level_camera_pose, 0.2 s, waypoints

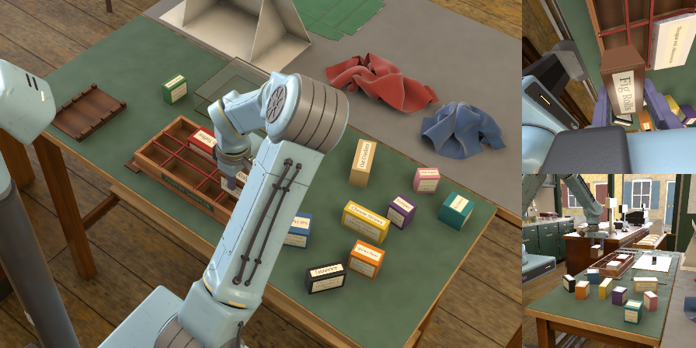R -27 1073 880, 0 100 0, 62 0 79, 41. Base. Camera 1219, 2 76 64, 100 -3 0
R493768470500600500562500579041 B500500500

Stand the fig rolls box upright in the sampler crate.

R493768470500600500561500579031 B500510501
